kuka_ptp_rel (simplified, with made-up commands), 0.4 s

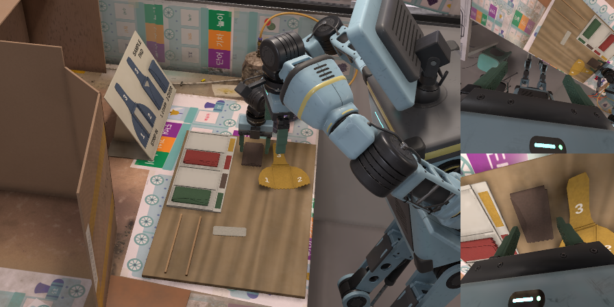R joints 65 80 -82 104 74 -61 132, 352 -475 807, 1 1 -100, -97 25 0, 74. L joints 146 17 -93 77 -54 106 -116, 433 69 1325, 0 0 -100, 0 -100 0, 110. Torso joints 482. Base. Camera 735 1190 2251, -13 -75 -65, -99 16 3

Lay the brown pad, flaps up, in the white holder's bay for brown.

R: PTP_REL {A1 -0.35, A2 -0.59, A3 -0.12, A4 -0.98, A5 -0.08, A6 0.52, A7 -0.35}
R: GRIP(81.9)
L: PTP_REL {A1 -0.01, A2 -0.05, A3 -0.01, A4 -0.06, A5 -0.01, A6 0.01, A7 -0.02}
